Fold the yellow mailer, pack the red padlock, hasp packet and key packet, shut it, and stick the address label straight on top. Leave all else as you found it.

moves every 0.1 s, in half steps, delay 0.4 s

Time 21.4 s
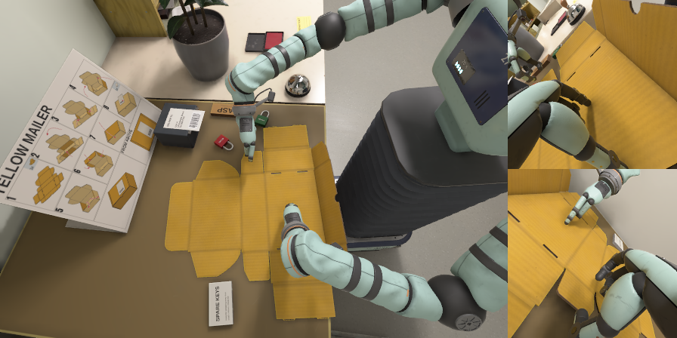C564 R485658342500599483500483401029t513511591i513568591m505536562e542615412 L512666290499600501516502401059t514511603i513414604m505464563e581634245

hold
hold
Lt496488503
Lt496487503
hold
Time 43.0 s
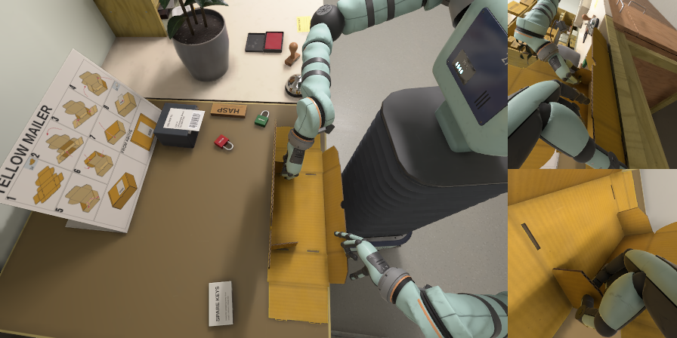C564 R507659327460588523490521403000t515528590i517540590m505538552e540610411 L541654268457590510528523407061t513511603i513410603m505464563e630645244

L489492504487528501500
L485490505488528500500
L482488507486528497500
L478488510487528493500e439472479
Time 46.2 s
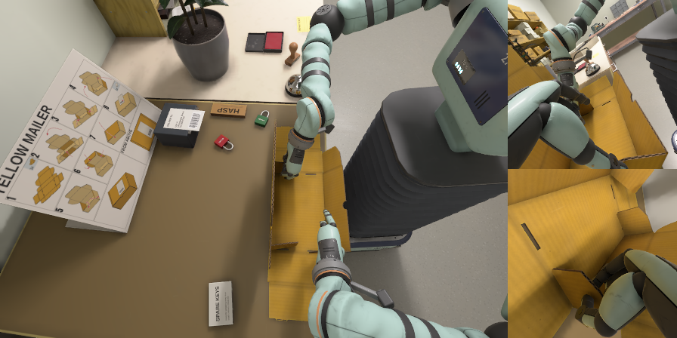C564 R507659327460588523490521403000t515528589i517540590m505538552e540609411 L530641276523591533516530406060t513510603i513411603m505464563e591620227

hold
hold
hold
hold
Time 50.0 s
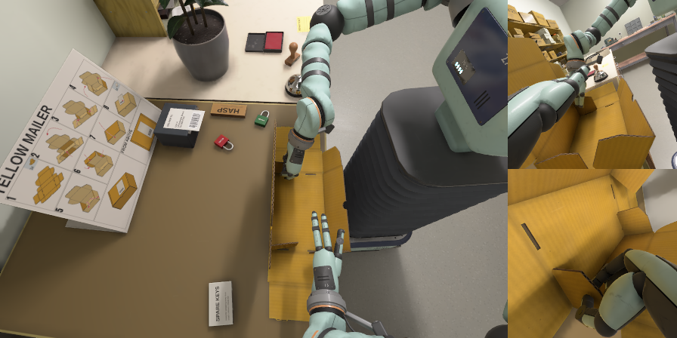C564 R507659327460588523490521403000t515528589i517540590m505538552e540609411 L529641269530585544523538410023t549413562i522383585m504373587e590618227

L491536504
L481522504
L473514503t501500500
L471512502t501500500
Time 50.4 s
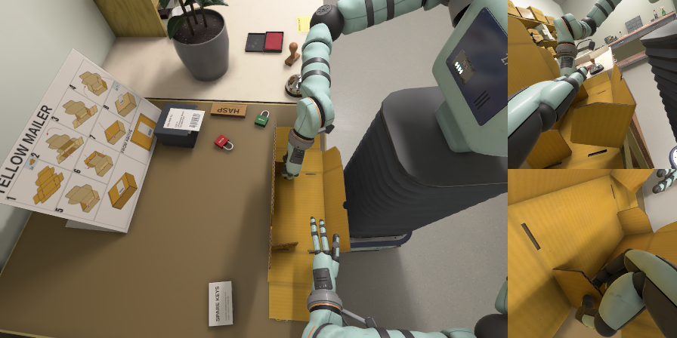C564 R507659327460588523490521403000t515528589i517540590m505538552e540609411 L531657269530585544523539411025t547413563i522380582m503371586e592626230

L471514504t499500501
L473516505498500500500t498500502
L475516503t497500502
L480516506t498501503
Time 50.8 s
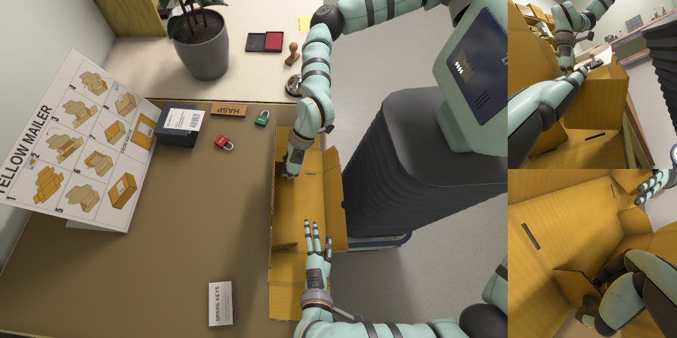C564 R507659327460588523490521403000t515528589i517540590m505538552e540609411 L527662269530585544523539411025t548413561i522380582m503371586e588627234

L488516510
L494514517
L499514524
L501514516t502502502
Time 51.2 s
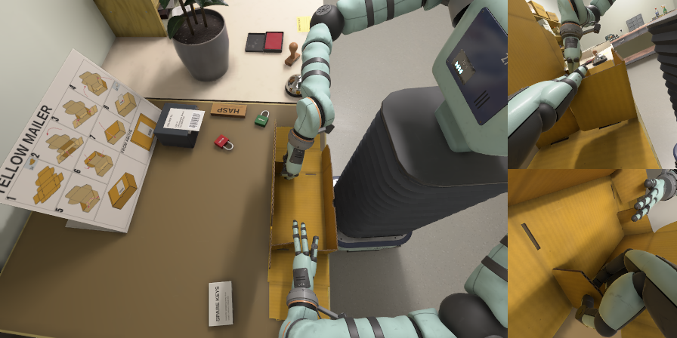C564 R507659327460588523490521403000t515528589i517540589m505538552e540609411 L521665270530584544524538411024t547412561i522380582m503371586e581627238

L503512507m496503503
Lm496503504
Lm495503504
Rt501515492i503486489
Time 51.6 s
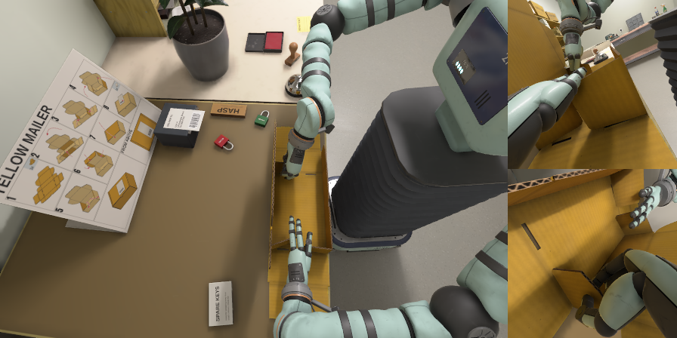C564 R507659327460588523490521403000t515528589i517540590m505538552e540609411 L519667273529585544523539411025t545412562i522380582m506369583e579628240

Rt500506497i501494496 Lm495504505
Rt500499500i500499500 Lm496505505
Ri500501500 Lm496505505
Rt501498501i500501501 Lt501501502m496505505
Rt501497501i500502501
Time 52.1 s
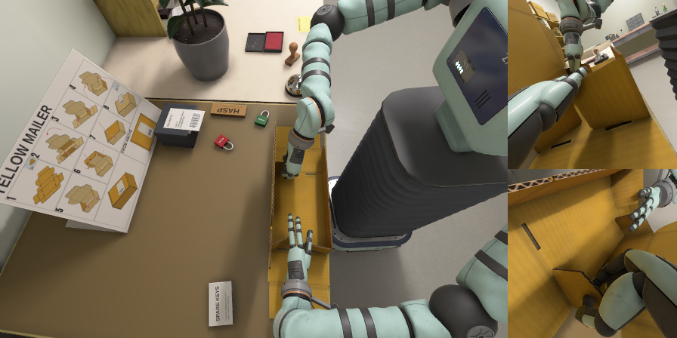C564 R507659327460588523490521403000t515528590i517540590m505538552e540609411 L519667274529585545523539411025t546413562i522380582m505369583e579628241

Rt500495500i499505501m500500501 Lm496503504
Rt499491500i498512501m500500502
Rt498488501i497518500m500499506 L504512501t500501502
Rt499488503i498517500m500499509 Lt500501502
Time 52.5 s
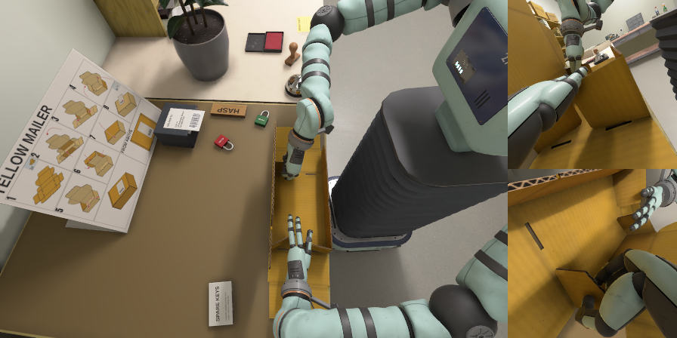C564 R507660328460589524490521403000t514527589i517541590m505538552e540610411 L518667274529585545523539411024t547413562i522380582m504372586e579628241

Rt499491504i498518505m500500506 Lm496504505
Rt499488509i498520511m500500504 Lt499501502
Rt499487511i499522512 Lm496504504
Rt501483508i500517506 Lt500501501m496506506
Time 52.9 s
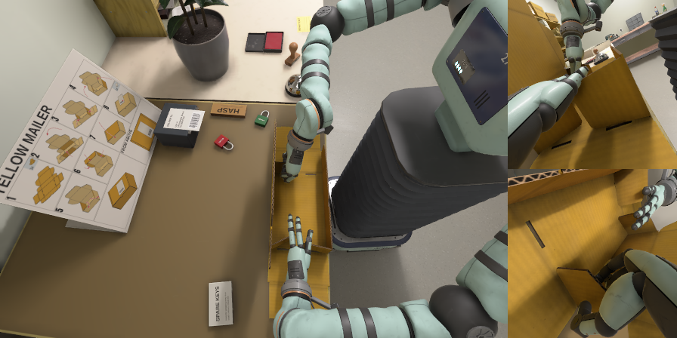C564 R507660328460589524490521403016t514517590i515553591m505538555e540610411 L518667274528585545523539411025t547413563i522380582m504371585e579628240

Rt502487504i501508502 Lt500501501
Rt501493500i501503500 Lm496504504
Rt499498500 Lt500500501
Rt499500500 Lt502501501m496503503
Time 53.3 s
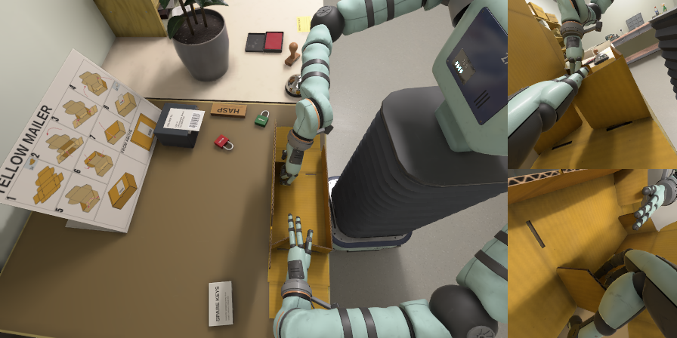C564 R507660328460589524490521403039t513505598i512576600m505537561e540610411 L518667274528585545522540411026t547413563i522380582m504370584e579628240

Lt501500501
Rt500502500i500499500 Lt500501501
R500492500490500500500t500507501i500494502 Lt501501501
R500484498478498499500t500508499i500491498 Lt496499501m496502503
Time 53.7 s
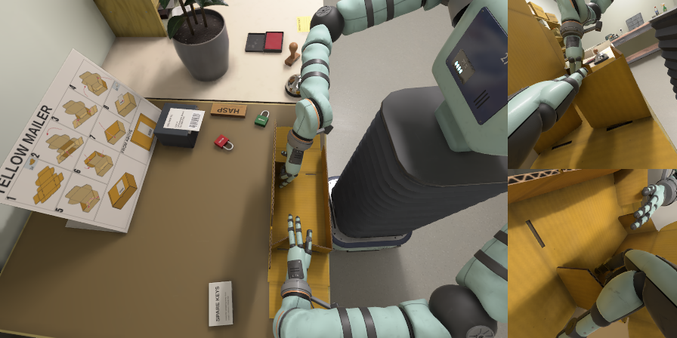C564 R507660328460589524490521403061t514490603i513589604m505537562e540610411 L518667274528585545522539411024t546413563i522380582m504372587e579628241

R502480500469498500500t500507497i500492498
R502478500467498499500t500506494i500495495 Lt499500501
R502478498467496499500t500505496i500497497 Lm496503504
R502480498467496499500t500510500i500490499m500500499
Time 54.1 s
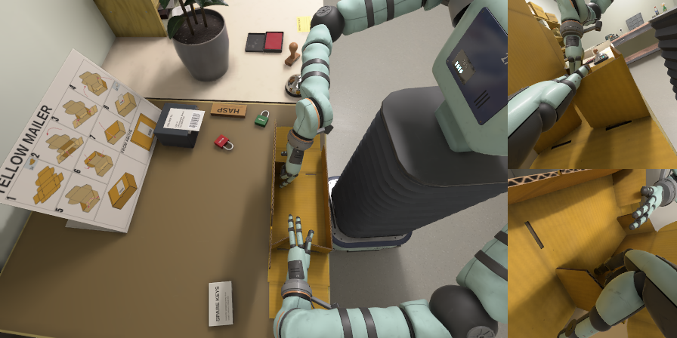C564 R507660328460589521490519402057t513493604i513587604m505537562e540611412 L518667274528585545522539411025t549414562i522380582m504372586e579629240

R508482491470498498500t499501498i499499497m500500501 Lt501501501
R512484482474498499500t500506499i500495500m500499500
R513490468484498501500t500496498i500505499
R511498455i500503499
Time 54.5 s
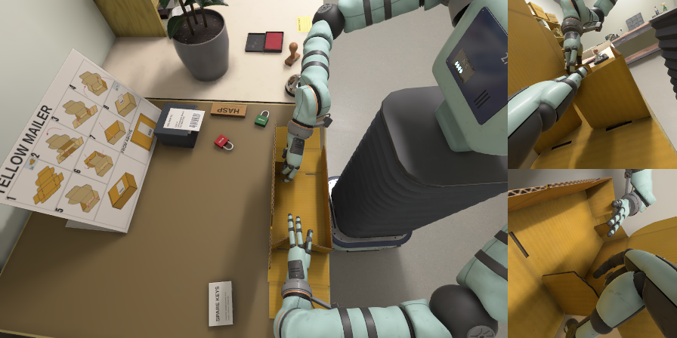C564 R508655327460592499492495400042t513502599i513577601m505537562e543615421 L518667274528585545522540411025t547413562i522380582m504369584e579629240

R500500451i500503498 Lm496505506
R484500448t500500499m500500501 Lt500501501m497506506
R471502453t501502499
R460502465t501503499 Lt498500501m500506506
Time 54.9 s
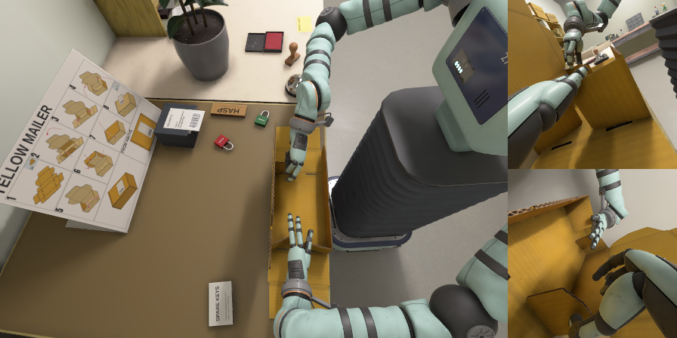C564 R510652324461590482493478403034t513508599i513572600m505536562e547620423 L518667274528585545522540411026t547413562i522380582m504368583e579629240

R464498478t501504499 Lt499500500m500504504
R477498491 Lm501503501
R502474498505500495500t501502500 Lt499500500m502498497
R525440499512498490500 Lt497499500m502497496
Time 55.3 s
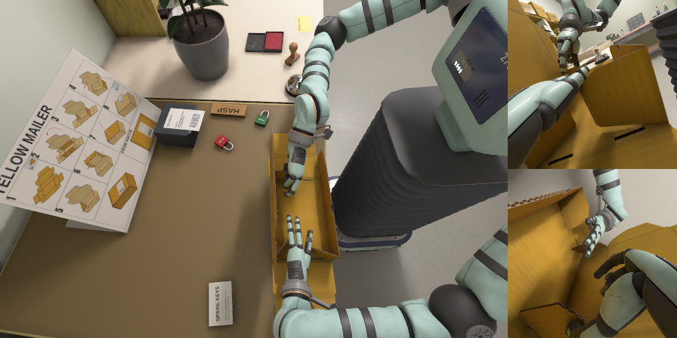C564 R507653313461590481493477403043t512500597i513576598m505536562e544619414 L518667274528585545523540411025t548414563i522380582m501372587e579629241

R543436509513504484500t501501501 Lt499499500m502494494
R558458524508514479500 Lt500499499m501496496
R563480540504520478500
R566494548501522478500t500499500
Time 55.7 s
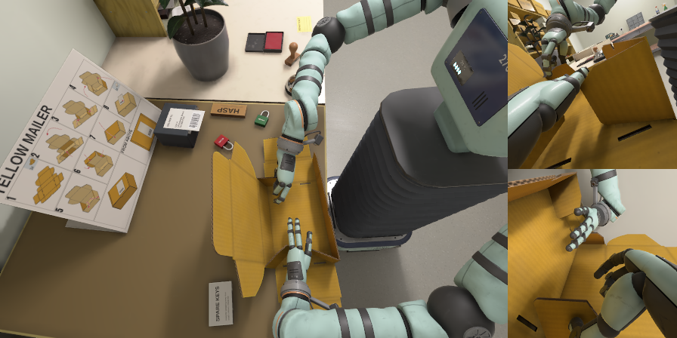C564 R502651309463591483493479403040t512504597i513576598m505536563e542615409 L518669273530585544524538411023t547414563i522380582m502377591e579629241

R565500550498524479500
R565500550500526480500
R566502548501526478500
R566504548501526478500
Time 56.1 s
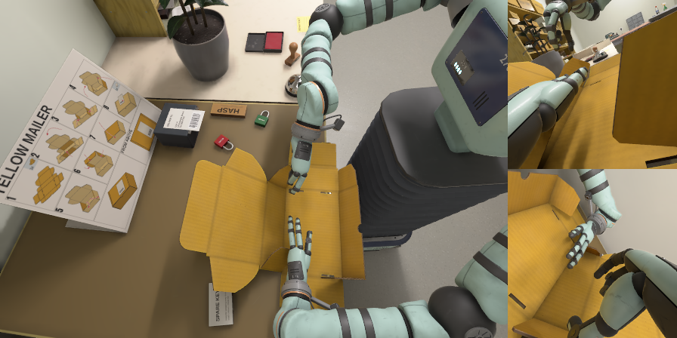C564 R513642314474596491483487402039t513504598i513576598m505536563e540609413 L519669273530585544524538411024t546413563i522380582m504372586e579629241

R559514543500522482500
R544528534499518485500
R526542522500514490500
R512550511501510496500
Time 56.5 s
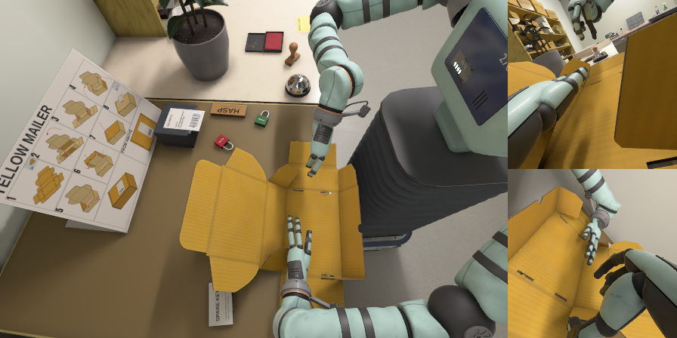C564 R528642324488599494463490408040t513503597i513576598m505536563e542612422 L519669274530585544524538411024t546413562i522380582m504371586e579629241

R503538505500494498500
R498516502500476500500
R496500501500466500500
R495496503500464500500
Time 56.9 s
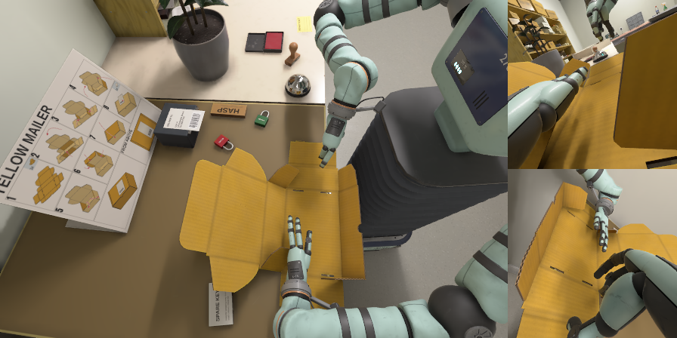C564 R537648331498600494449494414040t513503597i513576598m505536563e546617428 L519669274530585544524538411024t546413562i522380582m504371586e579629241

R493498503498464500500
R492498500498464500500
R490498500500464500500
R488498500500464500500
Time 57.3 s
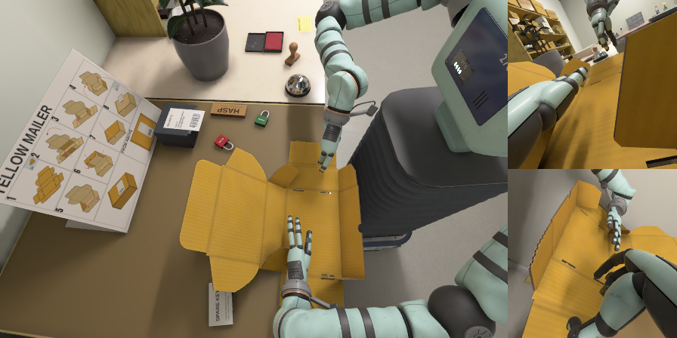C564 R537654331500600494462495408040t513503597i513576598m505536563e547617429 L519669274530585544524538411024t546413562i522380582m504371586e579629241

R488496498498466500500
R487496495498466502500
R477496485492480500500
R465494470480500500500
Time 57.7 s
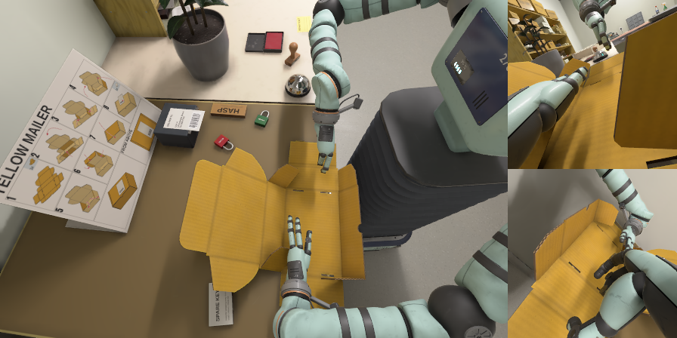C564 R535654331501600494488494401040t513503597i513576598m505536563e545612430 L519669274530585544524538411024t546413562i522380582m504371586e579629241

R465494460478516499500
R473496454480526500500
R489496445487526501500
R506496440496524501500
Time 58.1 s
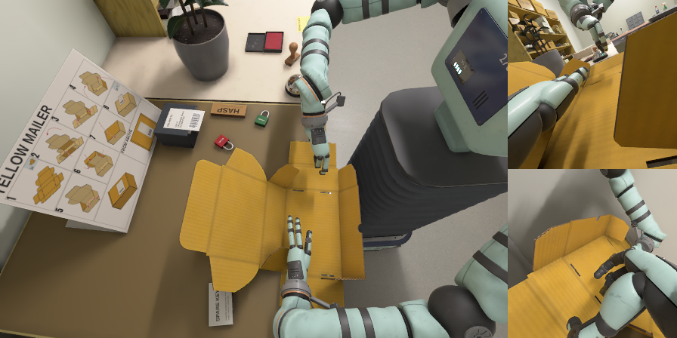C564 R531653329503600491510491401040t513503597i513576598m505536563e543611426 L519669274530585544524538411024t546413562i522380582m504371586e579629241

R522496443504520501500
R539498451510514500500
R537498467508508500500
R521496486504502501500
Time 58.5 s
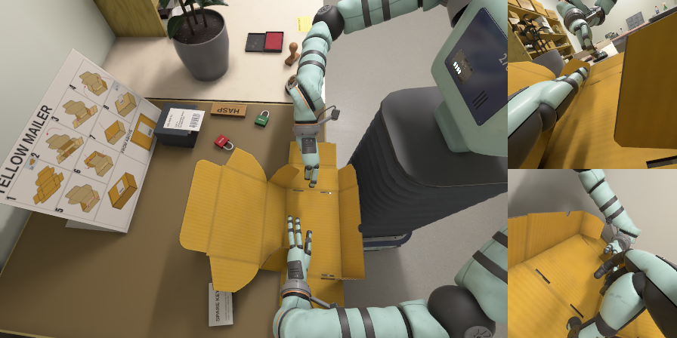C564 R525653318501598478495478403040t513503597i513576598m505536563e544616420 L519669274530585544524538411024t546413562i522380582m504371586e579629241

R499470504508500500500
R479434514517500497500
R473434539513498499500
R481460570502496500500
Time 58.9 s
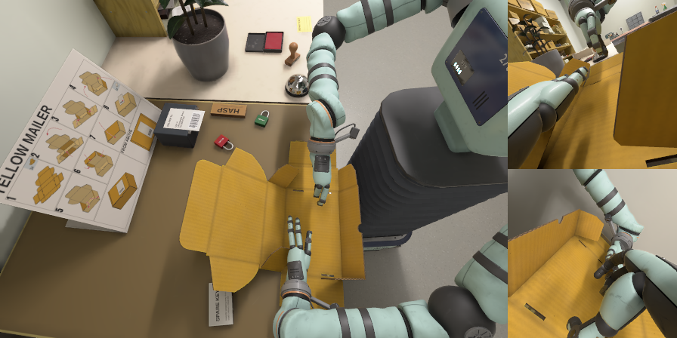C564 R530653307499599483485483403040t513503597i513576598m505536563e543617411 L519669273530585544524538411024t546413562i522380582m504371586e579629241

R489480592496496501500
R491490602493496503500e523512597
R493494603491494502500
R494498599491494502500
